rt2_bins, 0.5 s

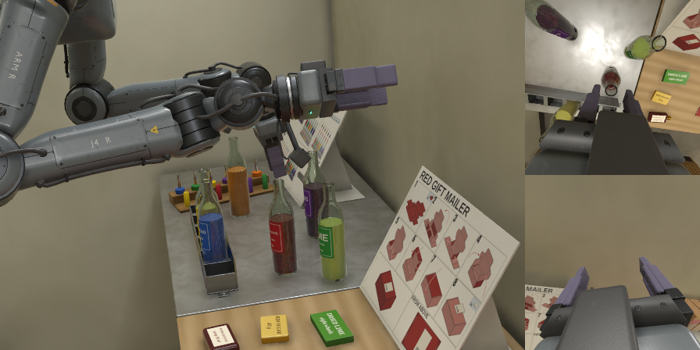R 459 -365 544, 99 -13 3, -13 -87 47, 94. L 387 193 257, 18 0 -98, 0 -100 0, 44. Base. Camera 128 -1399 788, 13 94 -32, 98 -17 -9

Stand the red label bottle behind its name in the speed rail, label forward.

0 128 128 128 128 128 128 0 128 130 94 128 128 128 137 128 128 128
